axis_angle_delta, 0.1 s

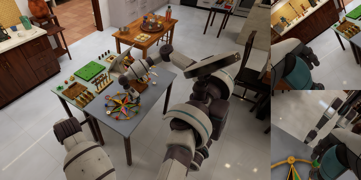R 583 -78 918, 6 1 -100, -100 -5 -6, 25, tips 21 35 153, 34 80 155, 9 80 155. L 463 583 1334, 4 0 -100, -100 0 -4, 50, tips 21 -23 153, 34 -93 155, 9 -93 155. Base. Camera -61 690 2085, 44 -54 -71, -79 -62 -2

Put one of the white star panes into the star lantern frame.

right position: -4.4 -2.9 3.1; rotation: 0.02 -0.24 -0.97 7.2; gripper: 2.4; thumb: 0.0 0.0 0.0; index: 0.0 0.0 0.0; middle: 0.0 0.0 0.0
left position: 0.0 0.0 0.0; rotation: 0.96 0.25 0.10 0.1; gripper: 5.1; thumb: 0.0 0.0 0.0; index: 0.0 0.0 0.0; middle: 0.0 0.0 0.0
base: 0.0 0.0 0.0
